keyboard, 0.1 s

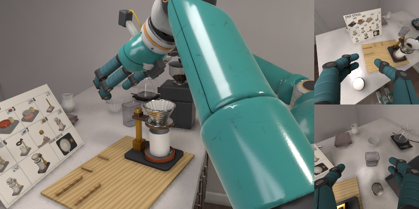R -66 301 1144, -52 64 56, 73 0 68, 103, tips 0 -61 146, 12 60 147, -12 60 147. L -80 154 514, -53 67 51, 71 2 71, 35, tips 0 27 145, 12 -26 147, -12 -26 146. Base. Camera 579, 0 35 94, 100 1 0

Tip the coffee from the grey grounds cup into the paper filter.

esc
